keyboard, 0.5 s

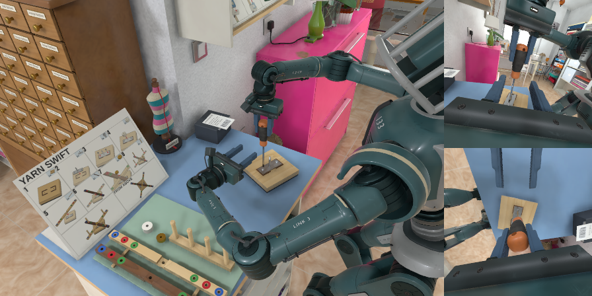R 96 693 916, 0 100 0, -86 0 52, 33. L 35 728 849, 71 -2 71, 71 0 -71, 50. Base. Camera 909, -4 64 77, 100 6 0

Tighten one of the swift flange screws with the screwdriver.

R> f12 e2 x33
